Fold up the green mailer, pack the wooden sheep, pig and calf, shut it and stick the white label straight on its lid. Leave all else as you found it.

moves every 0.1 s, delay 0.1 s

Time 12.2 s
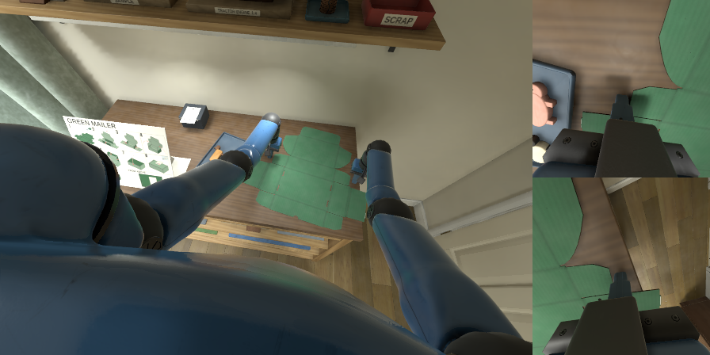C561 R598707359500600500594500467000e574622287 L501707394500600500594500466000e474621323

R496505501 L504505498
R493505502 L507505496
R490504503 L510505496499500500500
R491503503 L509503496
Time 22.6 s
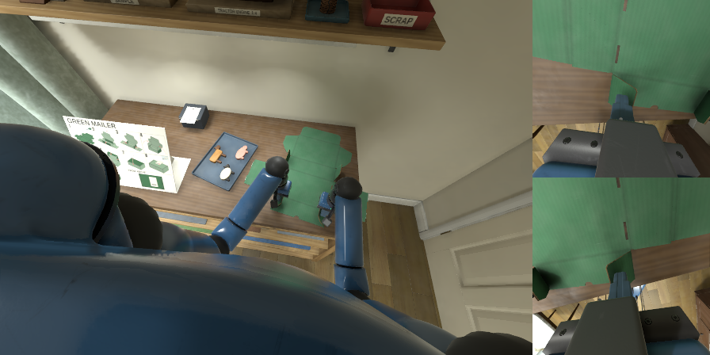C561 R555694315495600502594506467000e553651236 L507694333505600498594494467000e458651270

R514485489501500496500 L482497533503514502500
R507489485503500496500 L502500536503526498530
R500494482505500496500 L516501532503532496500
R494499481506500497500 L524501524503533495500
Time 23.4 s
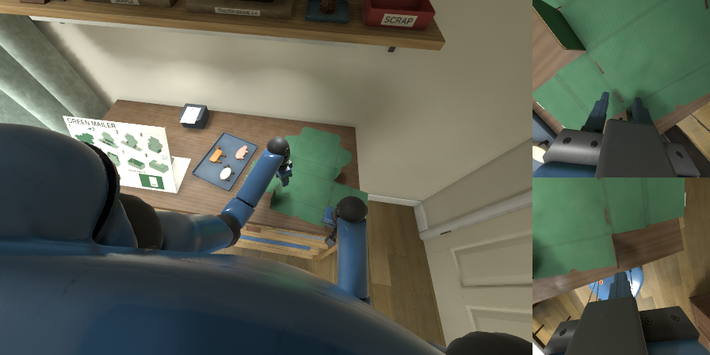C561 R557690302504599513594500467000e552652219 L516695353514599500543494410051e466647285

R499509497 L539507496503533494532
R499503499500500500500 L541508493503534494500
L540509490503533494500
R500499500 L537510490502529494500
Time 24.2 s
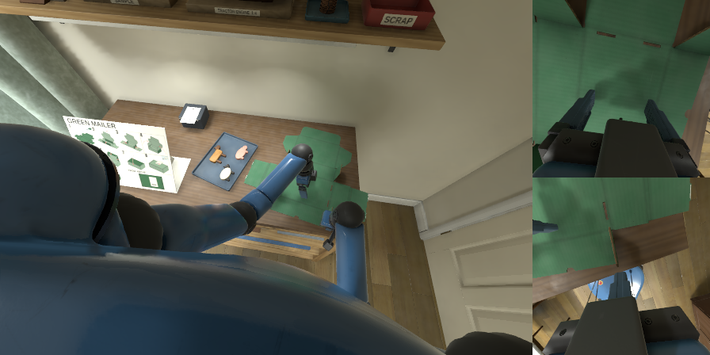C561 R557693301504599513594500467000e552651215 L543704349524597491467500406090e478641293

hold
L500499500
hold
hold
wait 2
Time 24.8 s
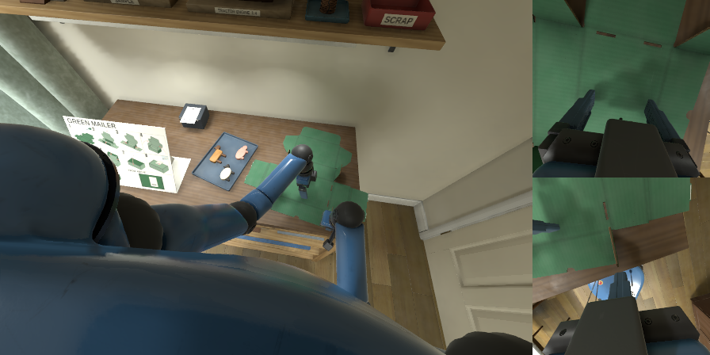C561 R557693301504599513594500467000e552651215 L543704349524597491467500406090e478641292

L500499500
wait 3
L501506500
R500500501 L501512501
R502503504 L501514501
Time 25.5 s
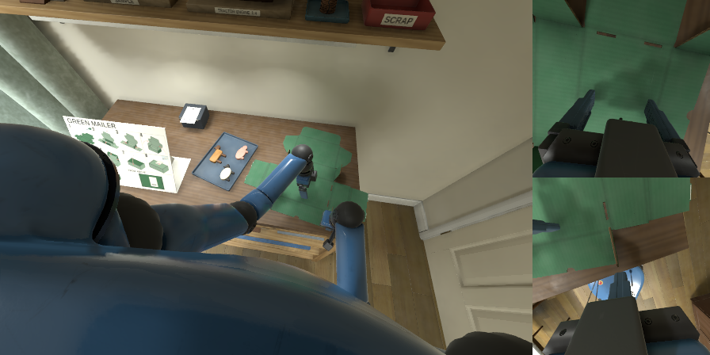C561 R557693301504599513594500467000e552651216 L543706349524597491467500406090e478641293

R503505507 L500513500
R503505509 L500514500
R503502510
R504497511
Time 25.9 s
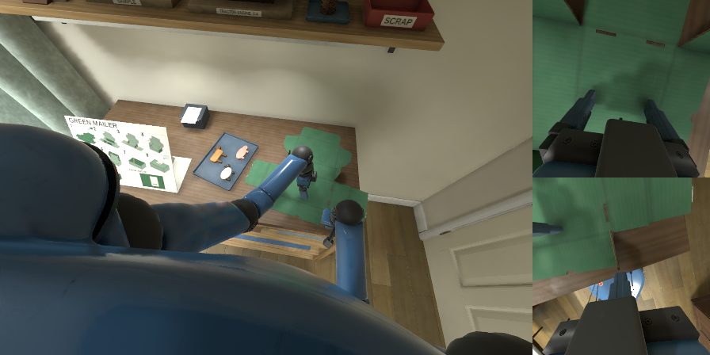C560 R558694305505599514594500467000e553652219 L544707351524597491467500406089e480640296

R505493513
R507491518
R508491522
R510493527 L500514500
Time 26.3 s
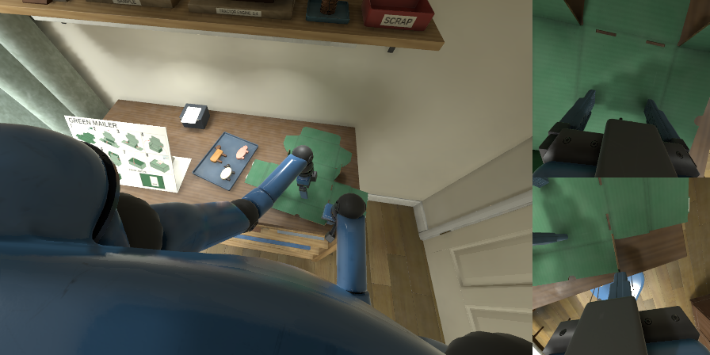C560 R560690310504599513594500467000e553652227 L544706351524597492467500406089e480640296

R511496530
R511501533
R511505533
R511509531
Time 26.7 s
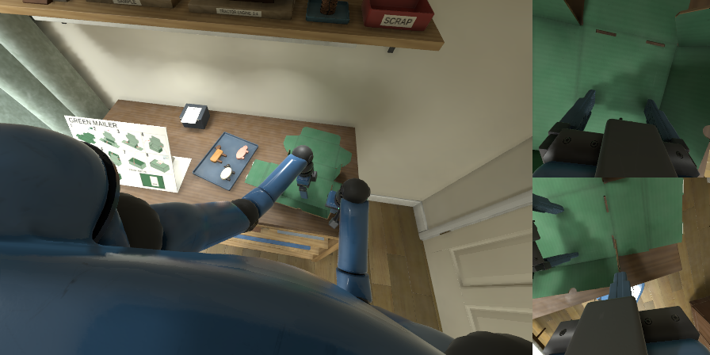C560 R563687320505599514594500467000e554651236 L544707351524597492467500406089e480640296

R510511528
R509514524
R508515520
R506514514
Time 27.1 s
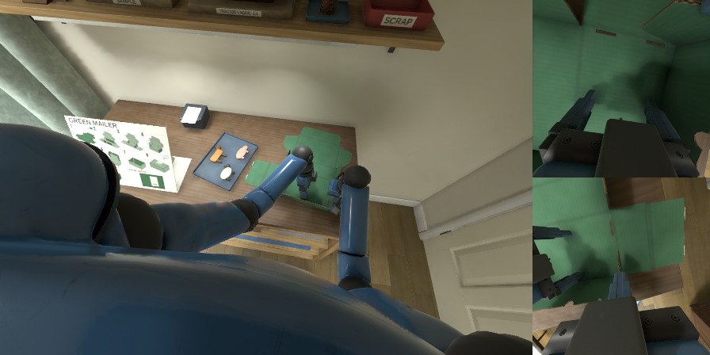C560 R567688331505599514594500467000e555649246 L544706351524597492467500406089e480640295

R504511509
R504497509
R507483516500500500500
R513484534502500499500
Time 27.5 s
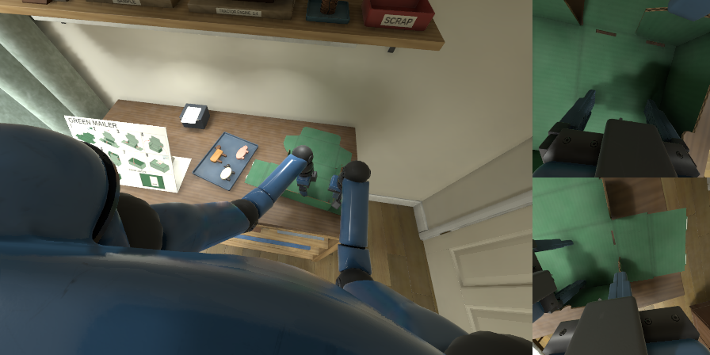C560 R568687336504599514594500467000e556648253 L544706351524597492467500406089e479640295

R518495548503500499500
R520500554503500499500
R520500555503500499500
R520500555503500499500
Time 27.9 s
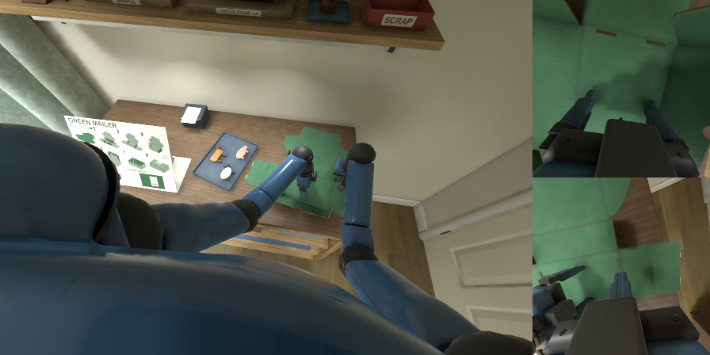C560 R574684352506598517594500467000e559642265 L544706350524597492467500406089e479640295

R520501554503500499500
R518506550503500499500
R516512543503500499500
R510522528
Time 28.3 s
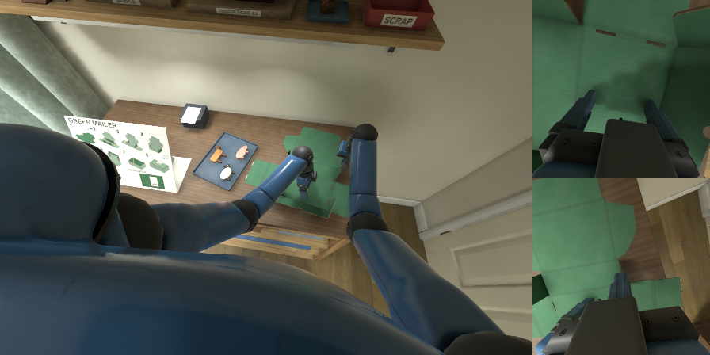C560 R583685376507597521594500467000e565626288 L544706350524597492467500406089e479640295

R505529515
R502529506501500500500
R501523503
R501515502
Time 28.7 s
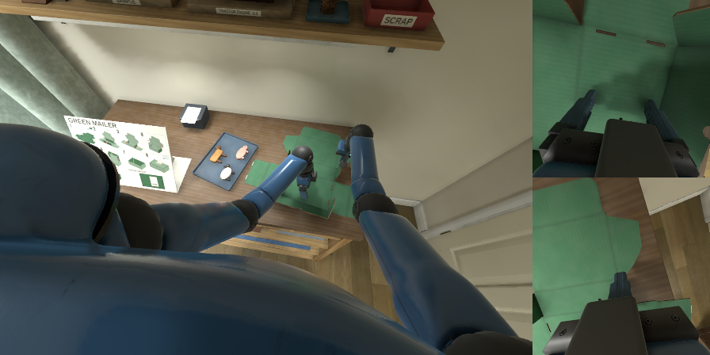C560 R585696381508597523594500467000e566621293 L544706350524597492467500406089e479640295

hold
hold
hold
hold
R499503498
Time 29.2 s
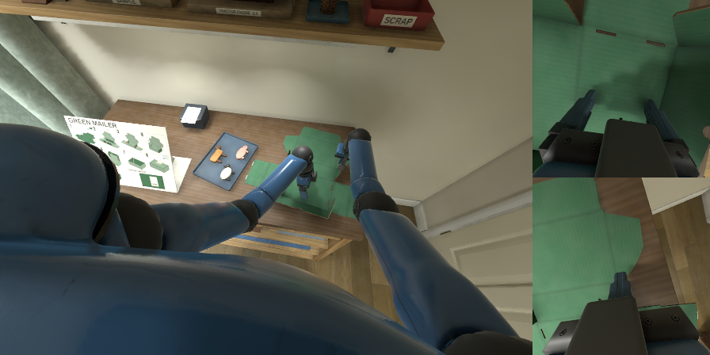C560 R585698382508597523594500467000e566620293 L544706350524597492467500406089e479640295

R497502493
R497499492500500500500
R498496492500500500500
R497493490500500500500
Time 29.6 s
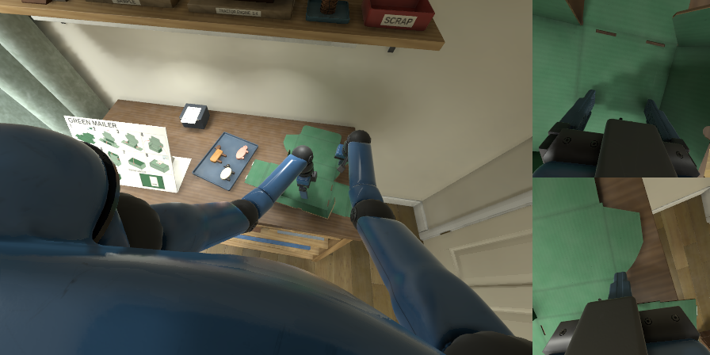C560 R584696379508597525594500467000e564627287 L544706350524597492467500406089e479640295

R496490487500500500500
R494489484501500499500
R493490479
R492493474500500500500
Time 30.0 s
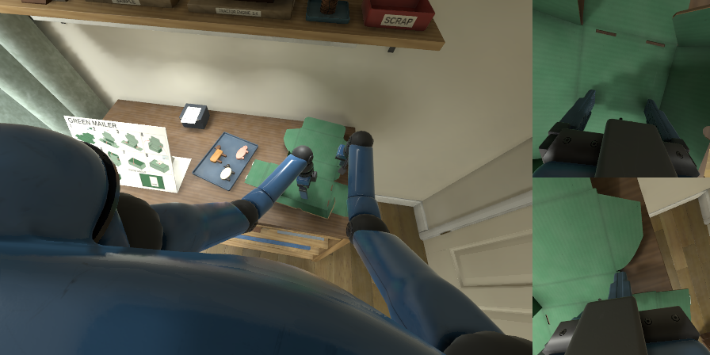C560 R582690374510596528594500467000e563633280 L544706350524597491467500406089e479640295

R491496472500500500500
R490501471500500500500
R491505473500500500500
R493510476500500500500
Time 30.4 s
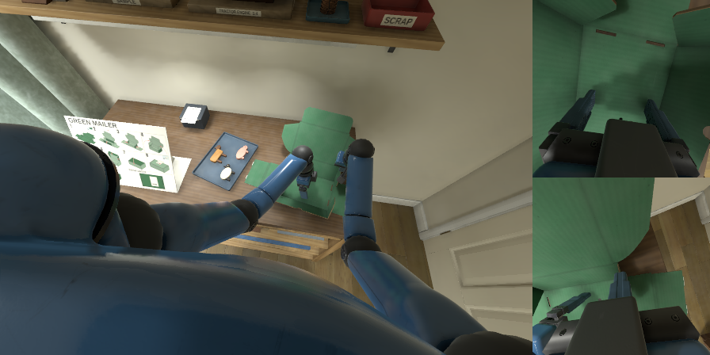C560 R578685363510595531594500467000e560641268 L544706351524597492467500406089e480640295

R494512481500500499500
R495512486500500500500
R497512491500500500500
R499512496
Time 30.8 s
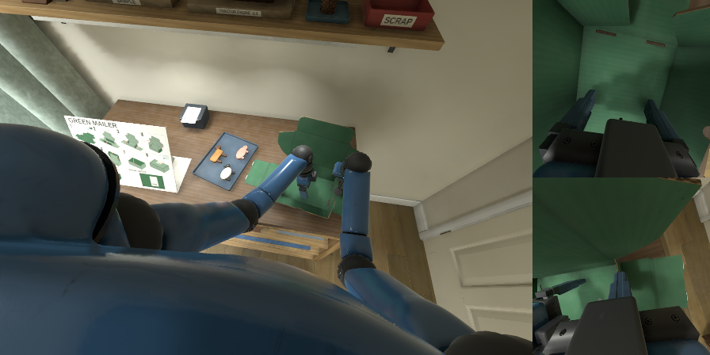C560 R575688353511594533594500467000e557646256 L544706351524597492467500406089e480640295

R500513500 L500511500500500500460
L500495500500500500460
L500475501500500500460
L500456503
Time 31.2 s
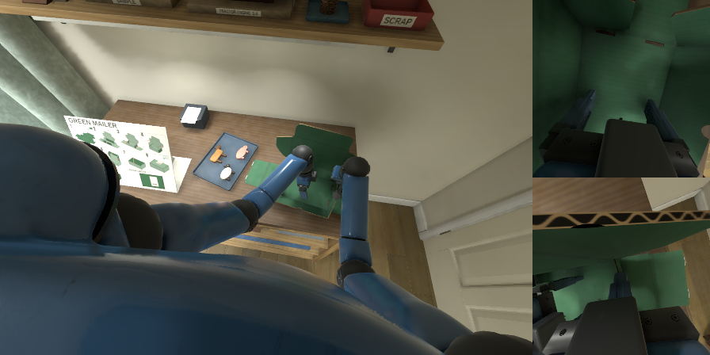C560 R574690351511594533594500467000e557647255 L543705350524597491467500406090e479640295

L494451500500500501500
L479460496503500504460
L463473494506500508464
L452485493508499510500
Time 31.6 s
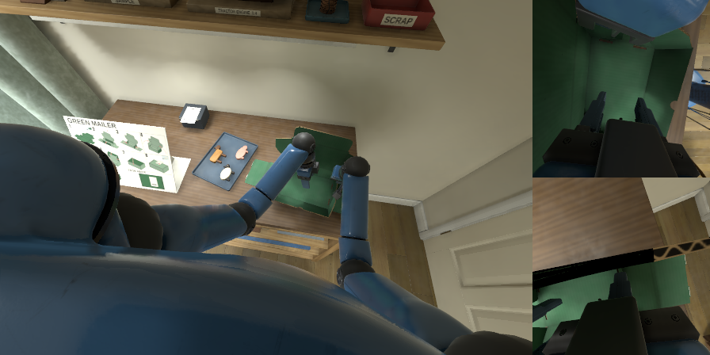C561 R574690351511594533594500467000e557647254 L539686349522597494467502406049e476642292

L448492493509499510500
L450496494507500510500
L455498497506500509500
L466502502
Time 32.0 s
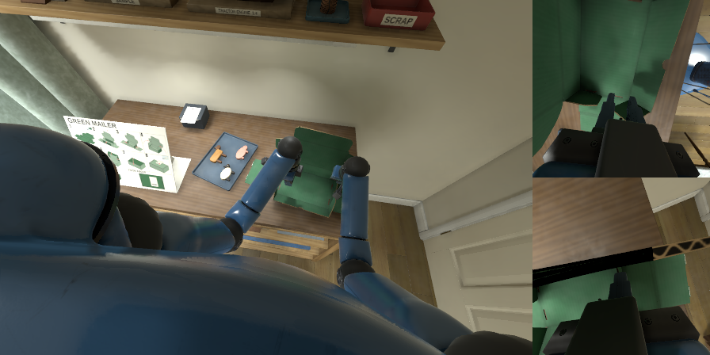C561 R574690351512594533594500467000e557647254 L516681345507599508467510406024e465648280

L476506505501500502500
L488505505
hold
L500501501
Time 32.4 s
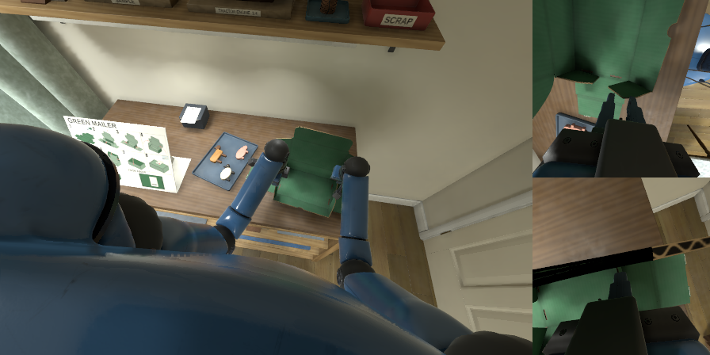C561 R574690351512594533594500467000e557647254 L507682346504599510467511406024e462649278

hold
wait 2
L501502502
hold
hold
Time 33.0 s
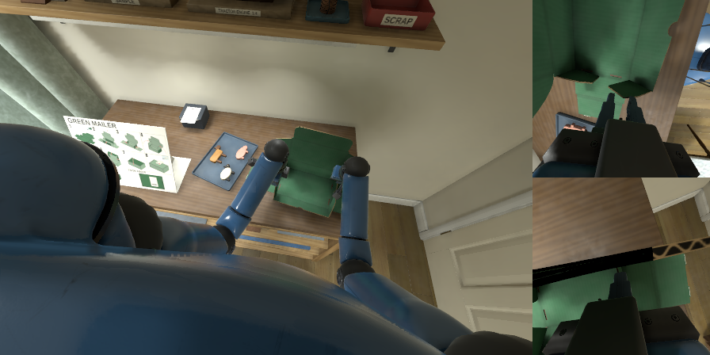C561 R574690351512594533594500467000e557647254 L507683346504599510467511406024e462649278

hold
L503506502500499500500
L506512503500498500500
L505512503
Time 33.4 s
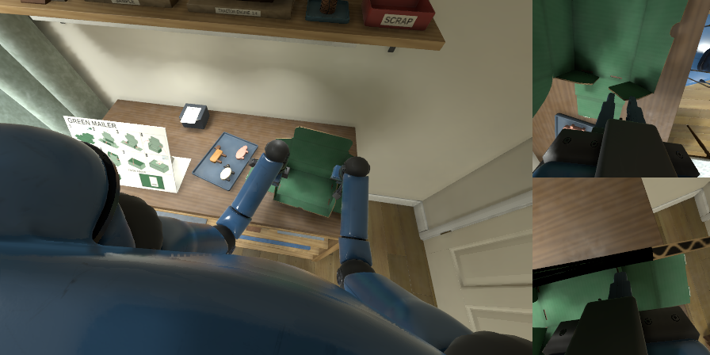C561 R574690351512594533594500467000e557647254 L507684347504599510468511406024e463649278

L503510504499500501500
L505513513496500502500
L508516522494500502500
L508519524493500502500
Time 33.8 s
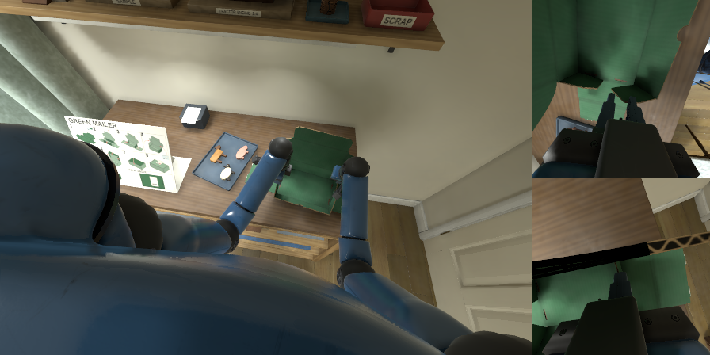C560 R574690352512594533594500467000e557647255 L510686352502600508468508406023e465648282

L507520521494500502500
L505520516496500502500
L504518512
L502515508
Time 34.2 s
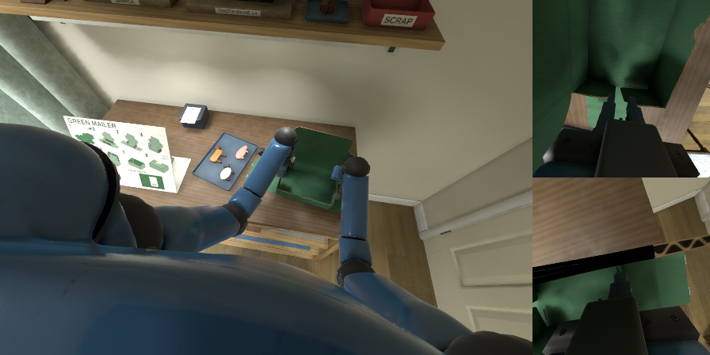C561 R574690351511594533594500467000e557647254 L513690360500600501468501405023e471643292

R501506501499500500540 L501512504499500500500
R500497497498500501540 L500510503
R498489493496500502540
R496488491493499502540
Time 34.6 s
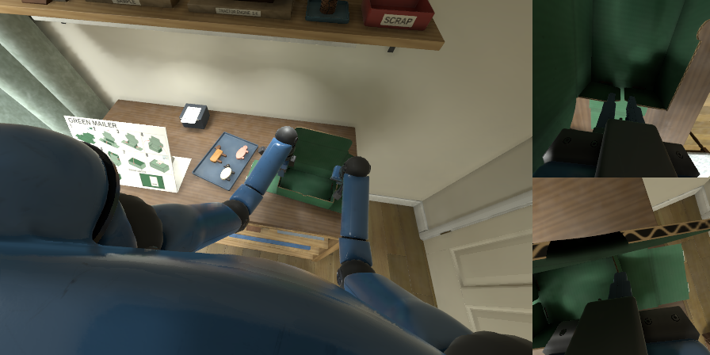C560 R574687350510595530594501467004e557647255 L514691362500600500468500405022e472642295

R494495487490499503540
R494503486490499503500
R496510489490499503500
R498520495491500503500
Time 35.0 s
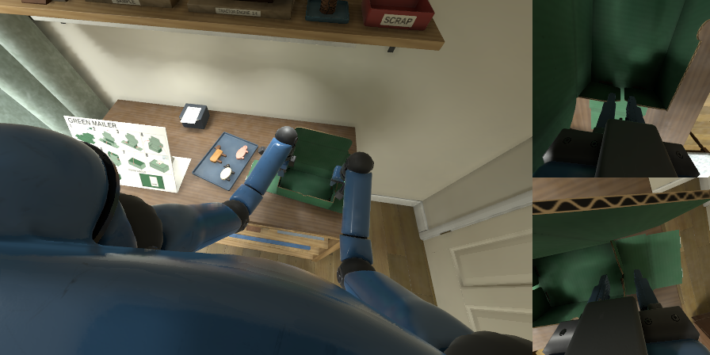C560 R571687343506598517595500468044e557646257 L514691362500600500468501405022e472642295

R499528500492500503500
R500533503493500503500
R500534503493500503460
R500531502493500502460
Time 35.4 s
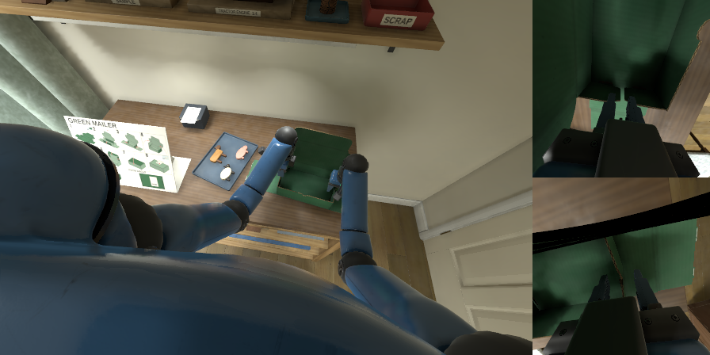C560 R571699343502600507595500468044e558645260 L514692362500600500468500405022e472642295

R500524502494500502460
R500514503
R500506502499500500469
R499505502
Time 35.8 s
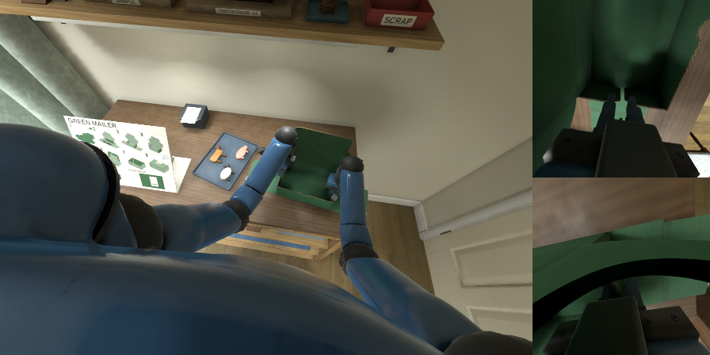C560 R571707343500600500595500468009e559643265 L514692362500600500468500405022e472642295

R499507502
R500512502
R500516502 L499508502499499501478
L495499502499496501500
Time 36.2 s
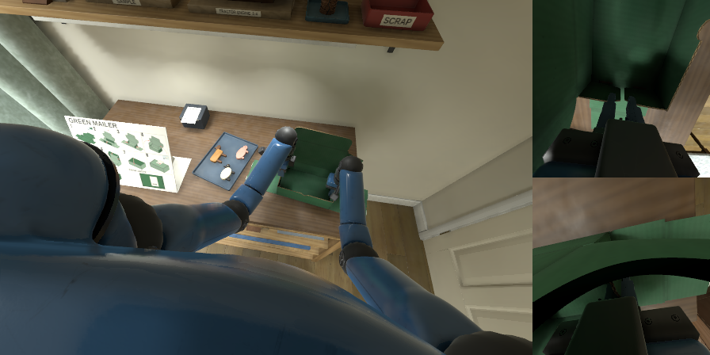C560 R571707344500600501595500468007e559642266 L514692363500600501469501405021e473642296

L489490503498492500500
L482491505499483500500
L477498504499475500500
L476504505499472500500
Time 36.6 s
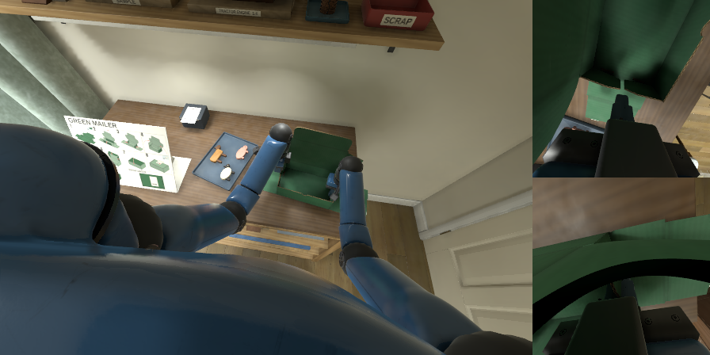C560 R571707344500600501595500468006e559642265 L506688363500600500492500400000e469644294

L477505507499472500500
L478506508499472501500
L479506510500472501500
L479506512500472500500
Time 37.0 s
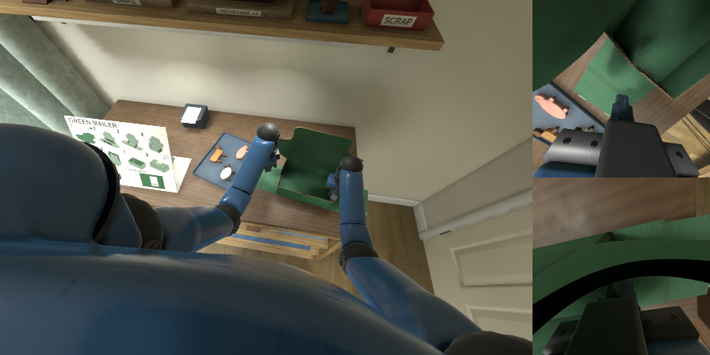C560 R571707344500600501595500468006e559642265 L497690364500600500530500405000e466645293

L479507512499472500500
L480508512499472500500
L480507513500472501500
L480507512500472501500
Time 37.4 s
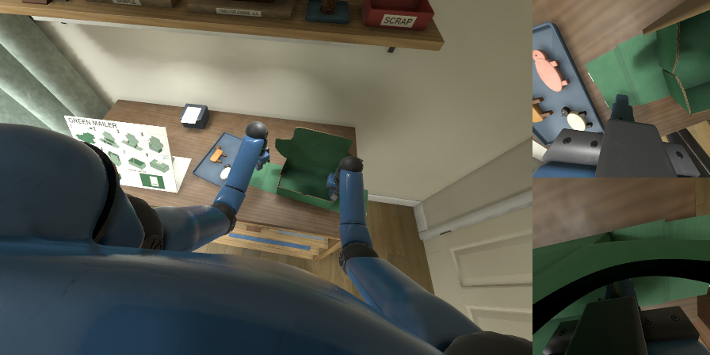C560 R571707344500600501595500468006e559642265 L487692368501600500567500426000e463645294

L480508513500473500500
L479513514500473500500
L479518515499475500500
L485522514499484500500
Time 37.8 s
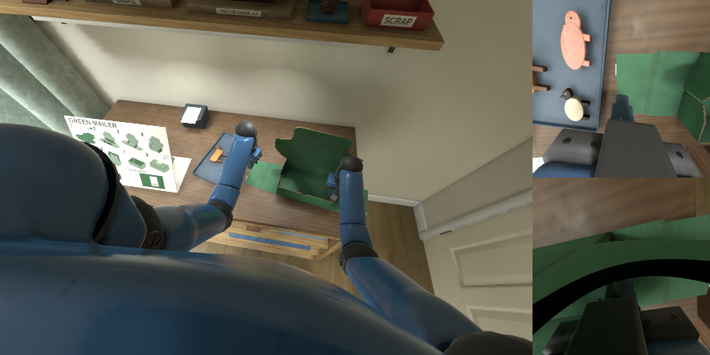C560 R571707344500600501595500468006e559642265 L477696373500600500591500459000e460644296

L491523512
L497515508500499501500
hold
L502502503
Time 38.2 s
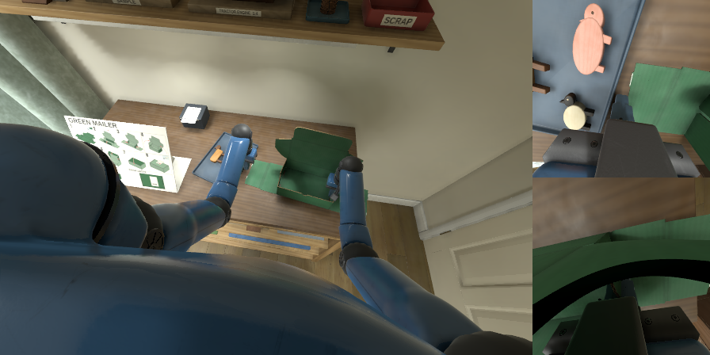C560 R571707343500600501595500468006e559642265 L474703376500600500595500469000e458643299

hold
L501504502
L500510501
L500516499500499500500
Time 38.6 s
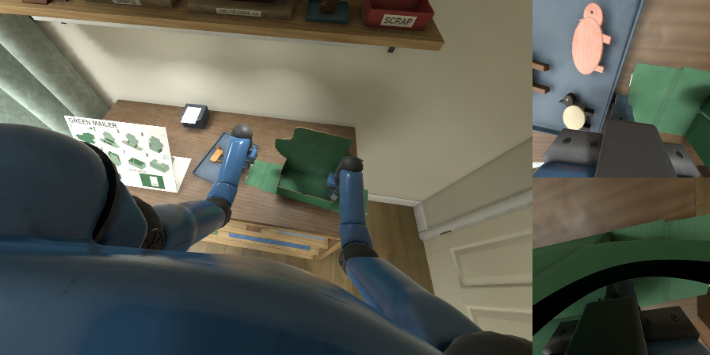C560 R571707344500600501595500468006e559642265 L474703376500600500595500468000e458643298

L501516500
L503512501
L507507501
L510504500
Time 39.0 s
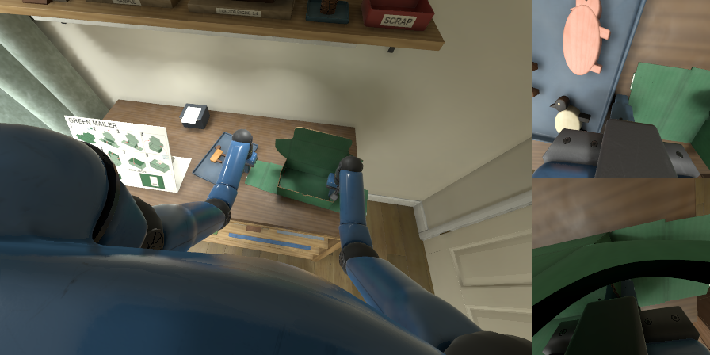C560 R571707344500600500595500468006e559642266 L474708375500600500595500469000e458644298

L509502500
L508499500499500498500
L509494500497500494500
L511489499496500489500
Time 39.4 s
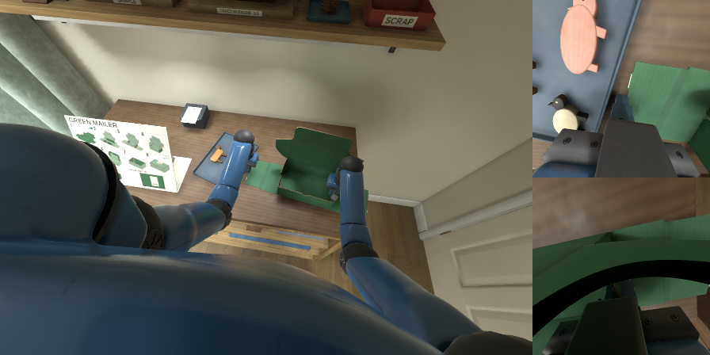C560 R572707343501600500595499468006e560642265 L475706374502600500595498470000e459644297

L515483498495501486500
L520479497494501485500
L530482493494500485500
L537490491495500486500
